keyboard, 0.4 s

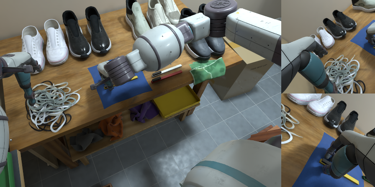R -138 709 528, -2 100 5, -43 -5 90, 21, tips 22 37 153, 30 79 154, 6 79 155. L -361 532 396, -1 100 -1, 20 -1 -98, 119, tips 22 14 152, 30 -130 154, 6 -130 154. Base. Camera 1495, 1 83 56, 100 -1 0

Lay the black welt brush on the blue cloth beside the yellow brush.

R> d6 r28 w5 x1
